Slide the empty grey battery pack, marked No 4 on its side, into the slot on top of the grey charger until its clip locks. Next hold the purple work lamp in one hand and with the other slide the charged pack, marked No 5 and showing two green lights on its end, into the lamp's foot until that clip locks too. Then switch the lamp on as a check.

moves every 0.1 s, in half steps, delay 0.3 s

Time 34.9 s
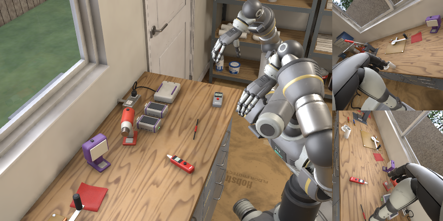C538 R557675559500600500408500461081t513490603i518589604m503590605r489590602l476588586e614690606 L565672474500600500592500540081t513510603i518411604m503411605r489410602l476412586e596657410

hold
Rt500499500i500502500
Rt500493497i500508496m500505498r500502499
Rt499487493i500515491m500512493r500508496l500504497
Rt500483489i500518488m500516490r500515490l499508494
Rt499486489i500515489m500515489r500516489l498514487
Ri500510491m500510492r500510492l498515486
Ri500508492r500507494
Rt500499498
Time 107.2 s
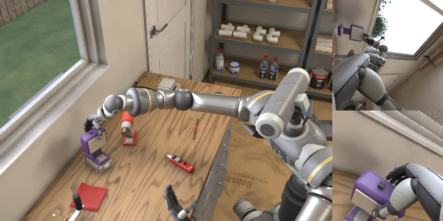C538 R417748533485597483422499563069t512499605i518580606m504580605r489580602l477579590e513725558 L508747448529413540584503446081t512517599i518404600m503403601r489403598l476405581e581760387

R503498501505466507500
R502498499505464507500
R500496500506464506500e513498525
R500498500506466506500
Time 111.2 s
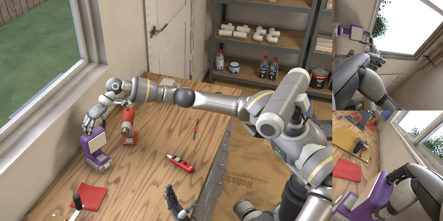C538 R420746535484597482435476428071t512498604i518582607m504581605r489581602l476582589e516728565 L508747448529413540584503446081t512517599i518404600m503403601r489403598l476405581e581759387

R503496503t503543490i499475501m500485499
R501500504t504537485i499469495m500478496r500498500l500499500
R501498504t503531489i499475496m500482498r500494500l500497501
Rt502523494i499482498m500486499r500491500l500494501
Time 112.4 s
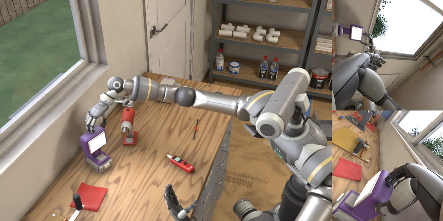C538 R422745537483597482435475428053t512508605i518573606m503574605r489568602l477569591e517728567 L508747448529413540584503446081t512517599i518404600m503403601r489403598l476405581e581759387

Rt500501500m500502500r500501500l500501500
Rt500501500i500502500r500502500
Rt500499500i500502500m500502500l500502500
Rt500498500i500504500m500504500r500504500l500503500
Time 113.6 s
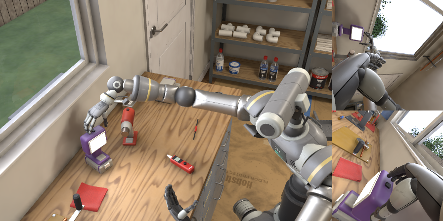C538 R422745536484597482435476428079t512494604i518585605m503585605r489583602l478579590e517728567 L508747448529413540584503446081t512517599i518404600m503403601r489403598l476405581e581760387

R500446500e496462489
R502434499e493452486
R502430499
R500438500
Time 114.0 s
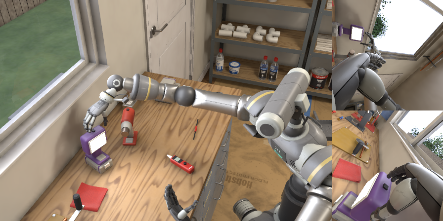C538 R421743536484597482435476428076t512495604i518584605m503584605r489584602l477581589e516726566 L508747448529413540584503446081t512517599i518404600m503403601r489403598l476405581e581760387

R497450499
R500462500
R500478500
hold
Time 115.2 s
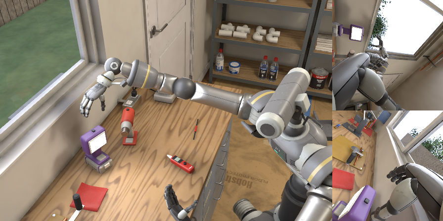C538 R422723536484597482435476428076t512495604i518584605m503584605r489584602l477581589e515712559 L508747448529413540584503446081t512517599i518404600m503403601r489403598l476405581e581759387

hold
hold
hold
hold
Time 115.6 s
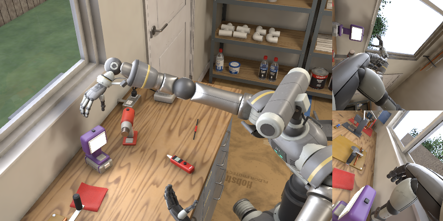C538 R422723536484597482435476428076t512495604i518584605m503584605r489584602l477581589e515712559 L508747448529413540584503446081t512517599i518404600m503403601r489403598l476405581e581759387

hold
hold
hold
hold
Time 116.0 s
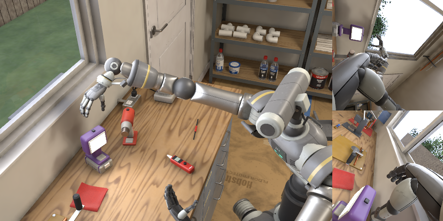C538 R422723536484597482435476428076t512495604i518584605m503584605r489584602l477581589e515712559 L508747448529413540584503446081t512517599i518404600m503403601r489403598l476405581e581759387

hold
hold
hold
hold
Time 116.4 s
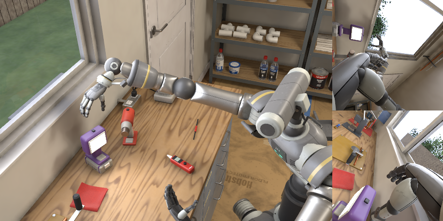C538 R422723536484597482435476428076t512495604i518584605m503584605r489584602l477581589e515712559 L508747448529413540584503446081t512517599i518404600m503403601r489403598l476405581e581759387

done
